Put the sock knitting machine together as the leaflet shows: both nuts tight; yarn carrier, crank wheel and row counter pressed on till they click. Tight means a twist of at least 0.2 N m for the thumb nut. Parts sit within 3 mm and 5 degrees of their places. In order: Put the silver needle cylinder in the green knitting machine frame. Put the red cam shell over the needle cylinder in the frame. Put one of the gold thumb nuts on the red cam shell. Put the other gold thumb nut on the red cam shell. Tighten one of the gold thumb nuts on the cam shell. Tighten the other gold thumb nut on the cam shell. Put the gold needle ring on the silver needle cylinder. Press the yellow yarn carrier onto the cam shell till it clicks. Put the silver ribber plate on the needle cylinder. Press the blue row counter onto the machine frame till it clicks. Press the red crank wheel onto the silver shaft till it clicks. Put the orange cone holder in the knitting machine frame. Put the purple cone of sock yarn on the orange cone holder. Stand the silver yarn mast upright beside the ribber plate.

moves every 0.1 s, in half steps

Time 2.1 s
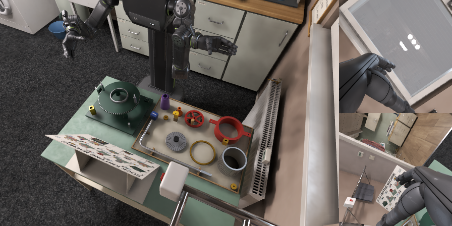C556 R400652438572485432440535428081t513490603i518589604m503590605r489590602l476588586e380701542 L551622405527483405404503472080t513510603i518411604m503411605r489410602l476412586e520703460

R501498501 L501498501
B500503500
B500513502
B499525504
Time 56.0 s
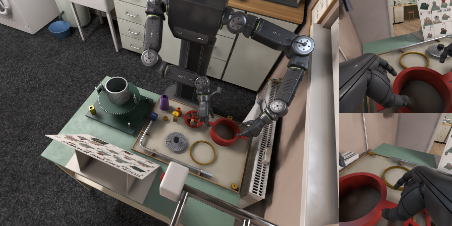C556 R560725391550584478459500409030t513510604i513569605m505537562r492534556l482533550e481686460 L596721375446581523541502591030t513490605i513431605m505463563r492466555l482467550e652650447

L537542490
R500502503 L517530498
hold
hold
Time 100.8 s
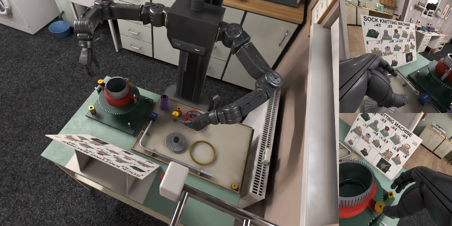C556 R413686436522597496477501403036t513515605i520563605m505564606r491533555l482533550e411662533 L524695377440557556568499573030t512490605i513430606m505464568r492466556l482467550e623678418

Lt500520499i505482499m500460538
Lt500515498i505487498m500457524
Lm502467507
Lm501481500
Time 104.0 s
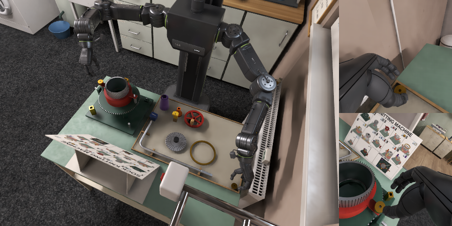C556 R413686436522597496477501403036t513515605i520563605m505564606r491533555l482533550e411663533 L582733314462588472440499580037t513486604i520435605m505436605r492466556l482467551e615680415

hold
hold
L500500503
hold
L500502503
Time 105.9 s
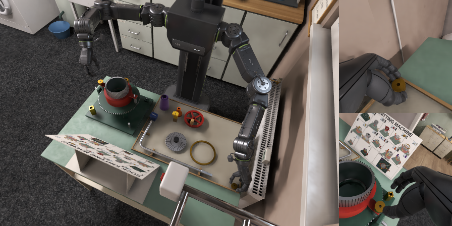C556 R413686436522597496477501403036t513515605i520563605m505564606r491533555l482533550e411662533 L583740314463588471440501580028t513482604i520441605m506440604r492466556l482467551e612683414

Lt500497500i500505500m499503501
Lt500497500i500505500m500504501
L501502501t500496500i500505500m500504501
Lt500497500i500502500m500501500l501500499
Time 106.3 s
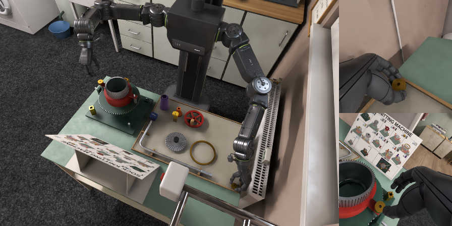C556 R413686436522597496477501403036t513515605i520563605m505564606r491533555l482533550e411662533 L583741314463588471440501580022t513480604i520446606m506445605r492466556l482467551e611683414

Lt500490498i499504498m499502498r500500498l501500498
Lt501484495i499507497m499505497
Lt501483494i499508497m500506497r500500497l501500498
Lt501483495i499509498m500508498l501500498
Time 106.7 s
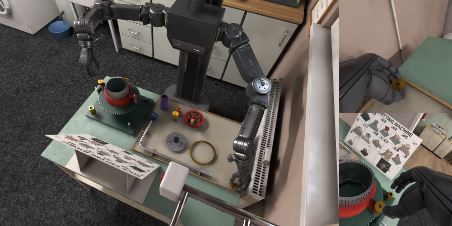C556 R413686436522597496477501403036t513515605i520563605m505564606r491533555l482533550e411662533 L583741314463588471440501580019t513478604i520446605m505445604r492466554l482467549e611683414

Lr500500498
Lr500500498l500500498
Lr500500498l500500498
hold
Lr500500498l500500498
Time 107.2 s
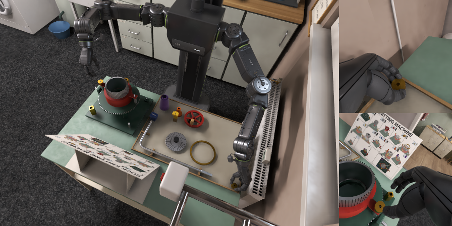C556 R413686436522597496477501403036t513515605i520563605m505564606r491533555l482533550e411662533 L583741314463588471440501580019t513478604i520447605m505445605r492467551l483467546e611683414

hold
hold
L501484501r500499498l500499499
L498466504
L491442511500502500500t501486496i499508497m499507497
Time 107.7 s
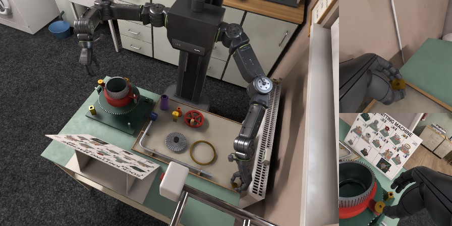C556 R413686436522597496477501403036t513515605i520563605m505564606r491533555l482533550e411662533 L582738314463588471440501580019t512477604i520447606m505445605r492466548l482466544e612683414

L481432520500504500500t502489498i499506498m500506498r500499499l500499499
L466442531500508500500t502488497
L455466539500510500500t502485496i499507498m500507497
L452486542501510501500t502483495i499508497r499499500l500499500
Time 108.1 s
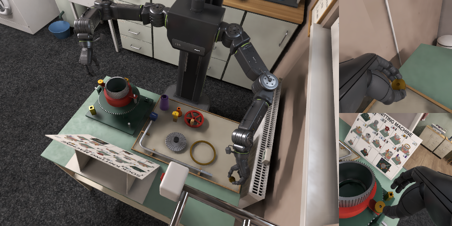C556 R413686436522597496477501403036t513515605i520563605m505564606r491533555l482533550e411662533 L577729319462588473443501582019t513478604i520447605m505445605r492465547l482465543e617679416

L457498536501510501500m499508497
L474500524t502483495
Li498508498
Lt502488497i498505499m500505498
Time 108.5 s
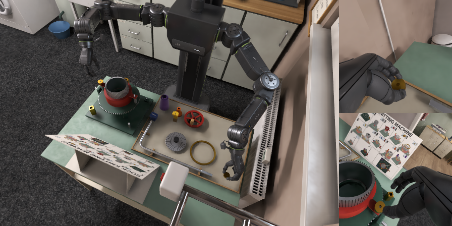C556 R413686436522597496477501403036t513515605i520563605m505564606r491533555l482533550e411662533 L572730323461588475446500584019t513478604i520447605m505445605r491464547l481465543e619679416

L500500503
Li499506498
Lt501488497
R501494501 L501492501e497490497
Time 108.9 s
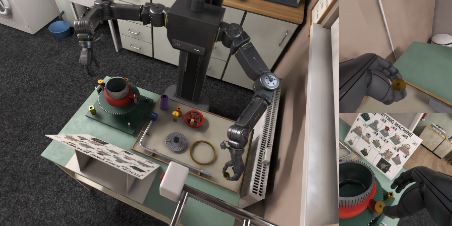C556 R413686436522597496477501403036t513515605i520563605m505564606r491533555l482533550e411662533 L572730323460588475446500584019t513478604i520447605m505445605r491464547l481465543e619679416

R501484501e500486497 L501484501e497482497
R501472501e500472497 L501470501e497470497
R500460503e500462497 L500460503e496462498
R500450503e500452497 L501448501e496452498
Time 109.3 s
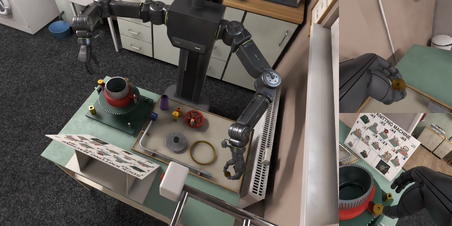C556 R413681436522597496477501403036t513515605i520563605m505564606r491533555l482533550e411658533 L572725323460588475446500584019t513478604i520447605m505445605r491464547l481465543e619675416

R501440501e499446496 L501438501e497446500
R501434501e500442494 L501432501e499442499
R501436501e500446494 L500436503e499444499
R503442503e499448496 L500442503e499446499
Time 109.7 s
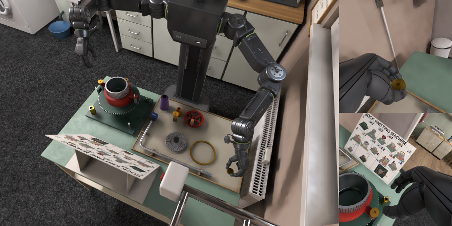C556 R413670436522597496477501403036t513515605i520563605m505564606r491533555l482533550e411649533 L572714323460588475446500584019t513478604i520447605m505445605r491464547l481465543e619665416

R501448501e500452497 L501450501e496452498
R501448501e500450497 L501450501e496450498
R501448501e500448497 L501448501e496448498
R501444501e500448497 L501444501e496446498
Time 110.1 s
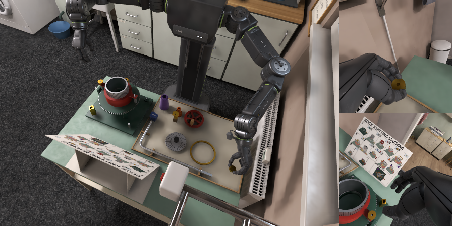C556 R413661436522597496477501403036t513515605i520563605m505564606r491533555l482533550e411640533 L572705323460588475446500584019t513478604i520447605m505445605r491464547l481465543e619656416

R501444504e500446497 L503442503e497446500
R501442504e500444497 L503442503e497446500
R500444503e500444497 L500442503e496444498
R501440501e499442496 L500440503e496442498
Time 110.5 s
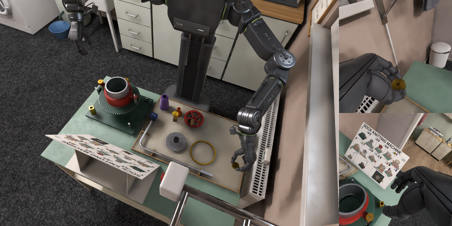C556 R413651436522597496477501403036t513515605i520563605m505564606r491533555l482533550e411630533 L572695323460588475446500584019t513478604i520447605m505445605r491464547l481465543e620647416

R501442501e499442496 L500440503e496442498
R501440501e499442496 L501440501e496442498
R501442501e500444497 L501442501e496444498
R501442501e499444496 L501440501e496444498
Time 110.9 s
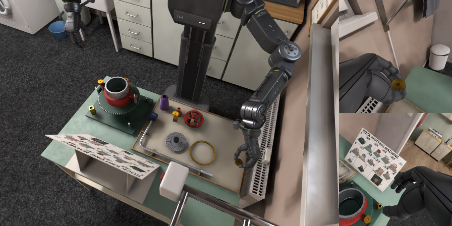C556 R413642436522597496477501403036t513515605i520563605m505564606r491533555l482533550e411620533 L572687323460588475446500584019t513478604i520447605m505445605r491464547l481465543e619637416

R501444501e500444497 L500442503e496444498
R503442503e500444497 L500442503e496444498
R501446504e500444497 L501446501e496444498
R501452504e500446500 L503452503t500488497e494448497
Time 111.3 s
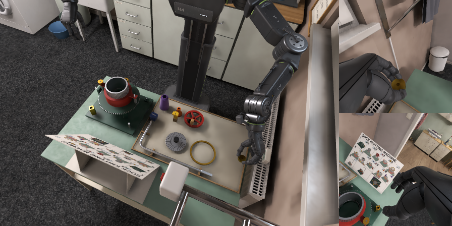C556 R413632436522597496477501403036t513515605i520563605m505564606r491533555l482533550e411611533 L572676323460588475446500584019t513478604i520447605m505445605r491464547l481465543e619627416

R500464503e499456499 L503462503e494458497
R501476501e500470497 L501476504e496474498
hold
hold
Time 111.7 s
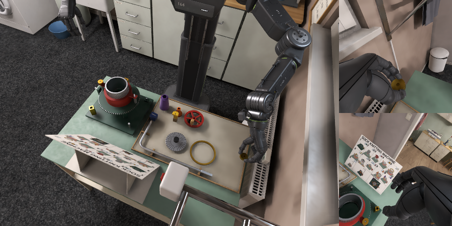C556 R413628436522597496477501403036t513515605i520563605m505564606r491533555l482533550e411605533 L572672323460588475446500584019t512478604i520447605m505445605r491464547l481465543e619621416

hold
L501496501
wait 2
L487498515
L468500530500504500500
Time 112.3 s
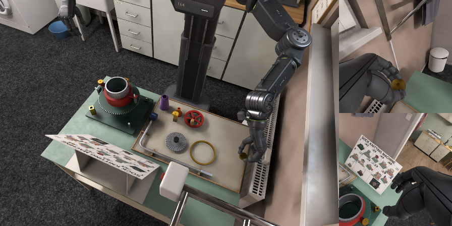C556 R413628436522597496477501403036t513515605i520563605m505564606r491533555l482533550e411604533 L571672324460588475446500584019t512478604i520447605m505445605r491464547l481465543e619621416

L443502550499512499500
L424504565500522500500
L409506578500530500500
L399508585500536500500t502486496m500507497e497504500
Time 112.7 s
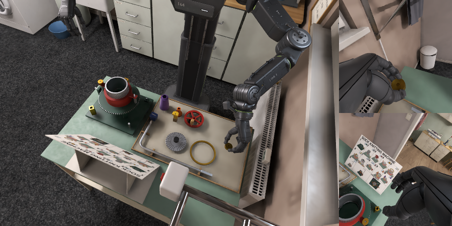C556 R413628436522597496477501403036t513515605i520563605m505564606r491533555l482533550e411604533 L558673335458588479457501590019t512478604i520447605m505445605r491464547l481465543e621623417

L394510589500538500500t502485496i499507498m500508497
L392510589501540501500t502483495i499508498m500509496
L392512589501540501500
L392512589501542501500
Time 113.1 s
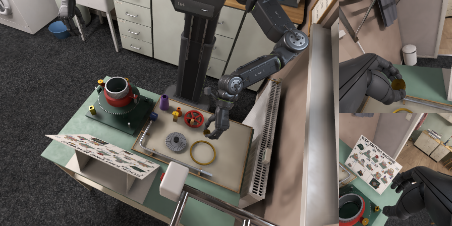C556 R413628436522597496477501403036t513515605i520563605m505564606r491533555l482533550e411604533 L539676350455588489479501598019t512478604i520447605m506445605r491464547l481465543e619624417

L393512591500542500500e467512487
L393514591503542500500t502485496i499507498m499507497e462510486
L394514589503542500500t502484495m499508497e455512484
L394514589501540501500t503483495i498508498e451516485
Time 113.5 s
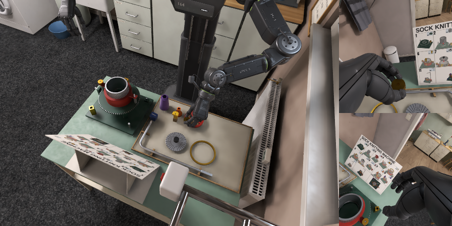C556 R413628436522597496477501403036t513515605i520563605m505564606r491533555l482533550e411604533 L520678366454589502504500600019t513478604i520447605m505445605r491464547l481465543e613627415

L395514586500540500500e444518486
L393516588500540500500t502486496i499507497m500507497e438518486
L393516588500542500500t501484495i499508497m500508497e431518487
L394518589501540501500t501483495i499509497e427516489
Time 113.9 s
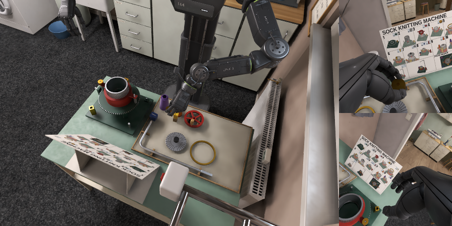C556 R413628436522597496477501403036t513515605i520563605m505564606r491533555l482533550e411605533 L504681379455589511524500597019t513478604i520447605m505446604r491464547l481465543e603630413

L396518588501540501500e424516491
L396520588501540501500e418514494
L395522586500540500500e411514498
L395524586500538500500e408514503
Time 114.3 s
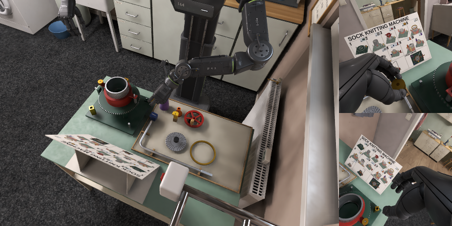C556 R413628436522597496477501403036t513515605i520563605m505564606r491533555l482533550e411605533 L483685396460589523549500587019t513478604i520447605m505445605r491464547l481465543e589632412

L399526585500536500500e405514509
L403530581501534501500e406514513
L415534573500528503500e413516518
L428538561500522503500
